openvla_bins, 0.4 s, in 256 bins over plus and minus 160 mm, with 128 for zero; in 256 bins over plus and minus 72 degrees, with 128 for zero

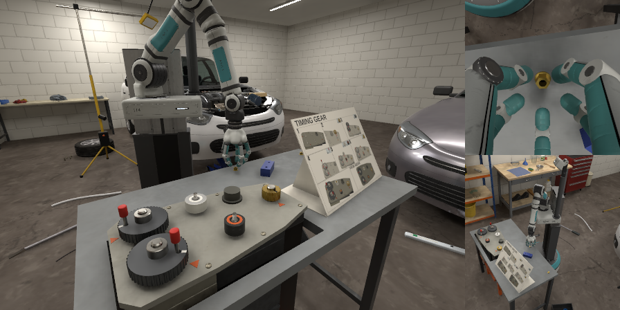R 13 28 967, 1 94 33, 87 15 -47, 44, tips 0 -30 146, 28 -9 147, 17 24 147, -17 24 147, -28 -9 146. Base. Camera 385, -2 -94 -33

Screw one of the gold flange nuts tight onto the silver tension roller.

129 145 134 128 128 128 49 128 132 128 124 129 128 126 125 128 130 125 128 132 129 128 128 128 128
